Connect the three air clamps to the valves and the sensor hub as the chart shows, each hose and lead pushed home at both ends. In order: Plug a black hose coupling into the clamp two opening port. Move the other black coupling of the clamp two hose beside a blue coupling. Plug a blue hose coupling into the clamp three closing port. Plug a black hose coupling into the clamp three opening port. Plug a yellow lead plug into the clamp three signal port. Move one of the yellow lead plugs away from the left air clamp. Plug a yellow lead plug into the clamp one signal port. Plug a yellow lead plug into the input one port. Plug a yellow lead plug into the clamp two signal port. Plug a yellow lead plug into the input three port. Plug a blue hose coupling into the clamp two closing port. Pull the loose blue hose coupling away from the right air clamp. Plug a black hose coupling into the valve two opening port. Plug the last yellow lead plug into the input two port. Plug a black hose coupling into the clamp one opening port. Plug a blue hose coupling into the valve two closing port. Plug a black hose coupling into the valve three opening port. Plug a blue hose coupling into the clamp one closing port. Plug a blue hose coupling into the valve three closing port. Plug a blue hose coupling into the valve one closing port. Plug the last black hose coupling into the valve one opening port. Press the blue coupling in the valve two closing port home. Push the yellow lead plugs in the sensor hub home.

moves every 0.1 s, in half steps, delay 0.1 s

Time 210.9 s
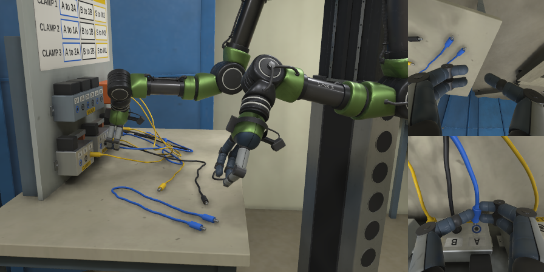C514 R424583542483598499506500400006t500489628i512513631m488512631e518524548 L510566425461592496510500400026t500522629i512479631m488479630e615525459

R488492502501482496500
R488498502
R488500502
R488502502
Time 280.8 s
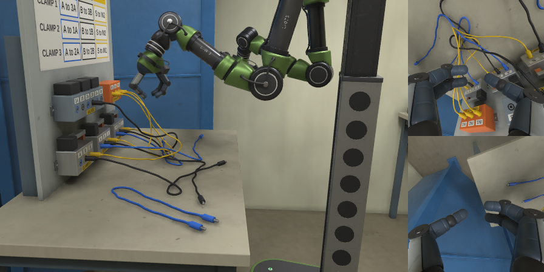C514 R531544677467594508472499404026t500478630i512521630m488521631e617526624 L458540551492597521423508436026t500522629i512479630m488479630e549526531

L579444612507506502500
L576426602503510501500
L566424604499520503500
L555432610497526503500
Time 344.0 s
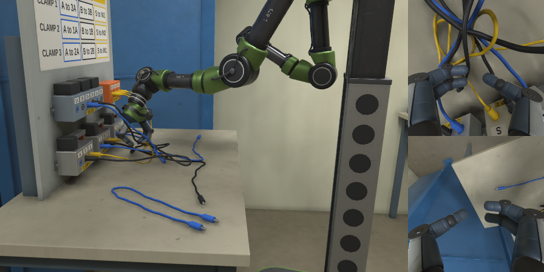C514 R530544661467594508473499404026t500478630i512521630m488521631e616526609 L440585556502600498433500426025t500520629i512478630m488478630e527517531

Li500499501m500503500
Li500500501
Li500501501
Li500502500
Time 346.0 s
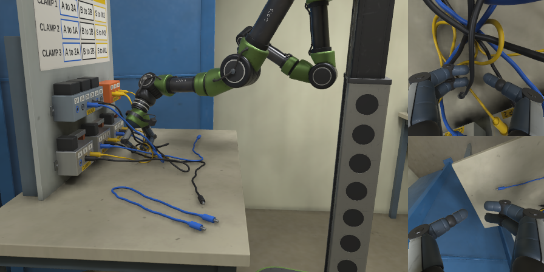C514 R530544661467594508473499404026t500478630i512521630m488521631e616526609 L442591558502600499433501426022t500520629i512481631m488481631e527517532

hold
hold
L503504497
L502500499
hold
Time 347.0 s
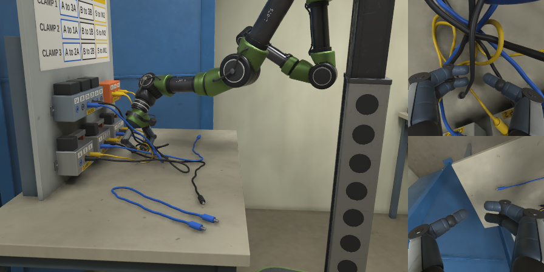C514 R530544661467594508473499404026t500478630i512521630m488521631e616526609 L442590558503600499433501426018t500518629i512482631m488483631e527517532

L503502497t500495500i500505500m500505500
Lt500495500i500505500m500505500
Lt500495500i500505500m500505500
Lt500495500i500505500m500505500
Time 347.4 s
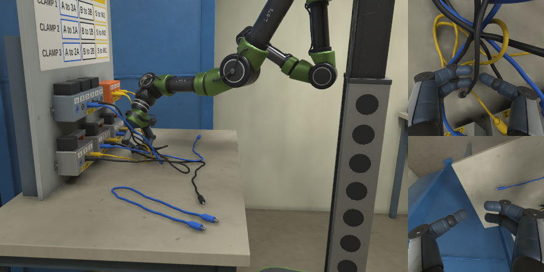C514 R530544661467594508473499404026t500478630i512521630m488521631e616526609 L442590558502600498433500426007t500512629i512487631m488490630e527517532

Lt500495500i500506499m500505500
Lt500495500m500505500
Lt500495500i500506499m500505500
L503498497t500495500i500505500m500505500
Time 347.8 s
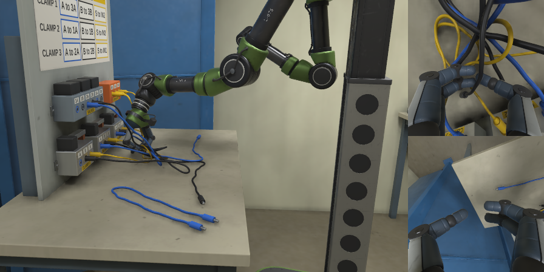C514 R530544661467594508473499404026t500478630i512521630m488521631e616526609 L442590558502600498433500426000t500507629i512492630m488495630e527517532

L503490497t500495500i500505500
L503482497i500505500
L503476497t500498498i500502499m500502499
L501472497t500495497i500503498m500504498
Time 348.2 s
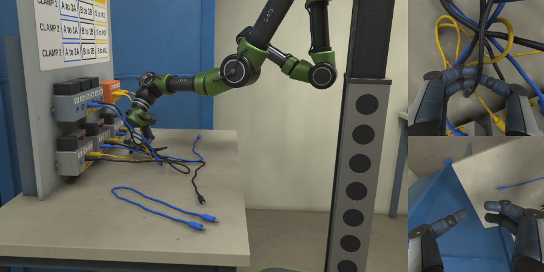C514 R530544661467594508473499404026t500478630i512521630m488521631e616526609 L443589558502600498433500426000t500504631i512496632m488497632e528517531

L502474499t500493495i500505497m500506497
L502478499i500505497m500506496
hold
hold
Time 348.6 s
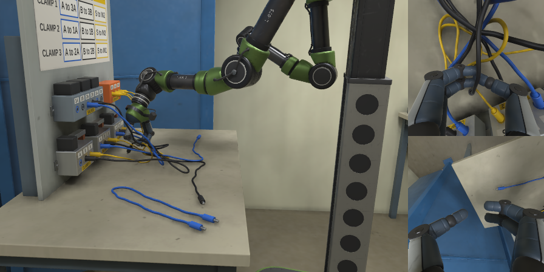C514 R530544661467594508473499404026t500478630i512521630m488521631e616526609 L443585558502600498433500426000t500503630i512497631m488497631e529517531

hold
hold
L502492499
L502484499
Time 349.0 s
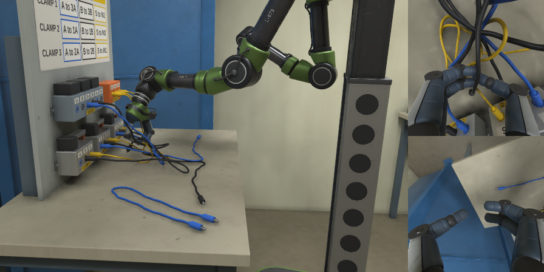C514 R530544661467594508473499404026t500478630i512521630m488521631e616526609 L443585558502600498433500426000t500503630i512497631m488497631e529517531

L502468499
L503456497
L501446497
L503442497
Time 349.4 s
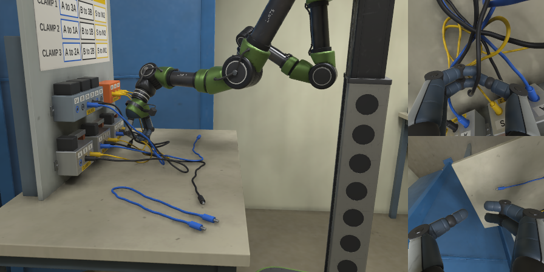C514 R530544661467594508473499404026t500478630i512521630m488521631e616526609 L443580558502600498433500426000t500503630i512497631m488497631e529518531

L504440499
L504438499
L506438498
L505436496
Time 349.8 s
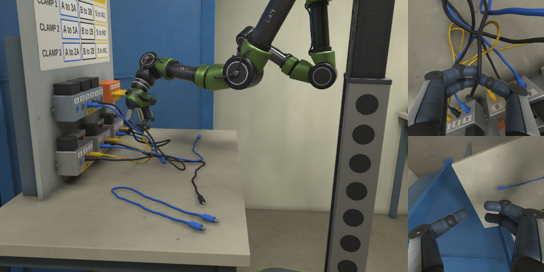C514 R530544661467594508473499404026t500478630i512521630m488521631e616526609 L443570558502600498433500426000t500503630i512497631m488497631e530518531

L507432495
L509430495
L511428494
L511428494
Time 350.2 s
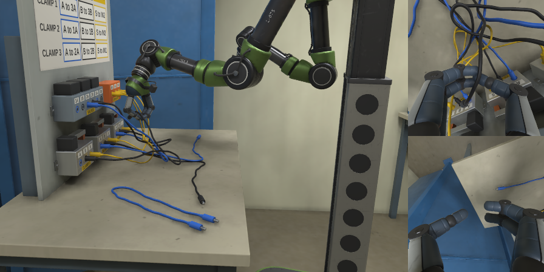C514 R530544661467594508473499404026t500478630i512521630m488521631e616526609 L444559557502600498433500426000t500503630i512497631m488497631e529518531

L510428492
L510428492
L510430492
L511434494
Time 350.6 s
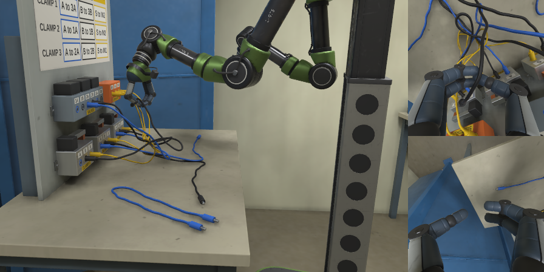C514 R530544661467594508473499404026t500478630i512521630m488521631e616526609 L445548556502600498433500426000t500503630i512497631m488497631e528517531

L509446495
L507460495
hold
L504488499
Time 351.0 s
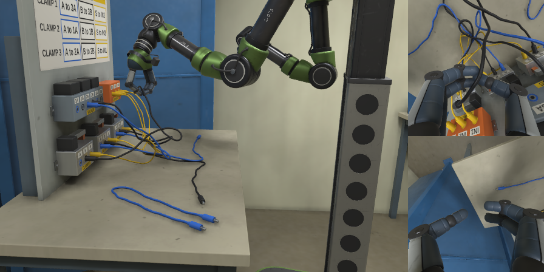C514 R530544661467594508473499404026t500478630i512521630m488521631e616526609 L446539556502600498433500426000t500503630i512497631m488497631e527517532

hold
L502496499
hold
hold
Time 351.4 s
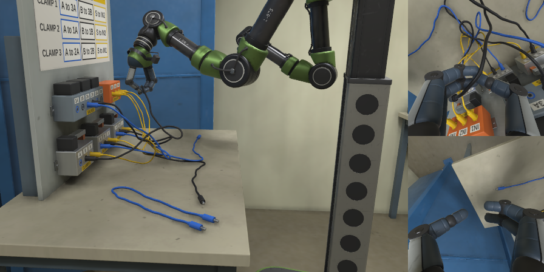C514 R530544661467594508473499404026t500478630i512521630m488521631e616526609 L446539556502600498433500426000t500503630i512497631m488497631e527517532

hold
hold
hold
hold
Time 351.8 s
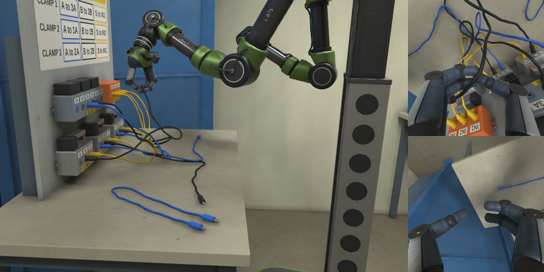C514 R530544661467594508473499404026t500478630i512521630m488521631e616526609 L446539556502600498433500426000t500503630i512497631m488497631e527517532

hold
hold
hold
hold
